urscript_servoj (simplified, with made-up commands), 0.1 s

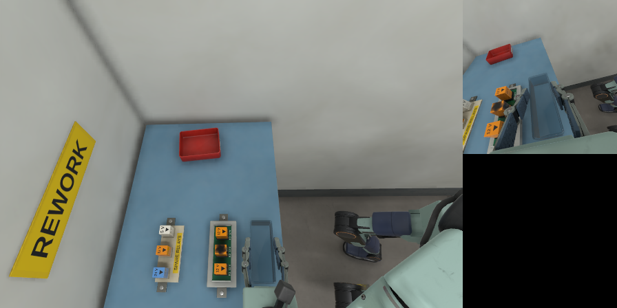R joints -15 48 30 90 -64 94 -34, 522 96 64, 15 -80 -58, -98 -19 0, 55. Torso joints 230. Base. Camera 547 189 669, 15 -48 -87, -98 -20 -5
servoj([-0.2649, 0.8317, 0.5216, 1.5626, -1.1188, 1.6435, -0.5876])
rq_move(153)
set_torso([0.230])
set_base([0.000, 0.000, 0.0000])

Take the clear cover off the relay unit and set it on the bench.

servoj([-0.2654, 0.8323, 0.5208, 1.5634, -1.1188, 1.6422, -0.5864])
rq_move(118)
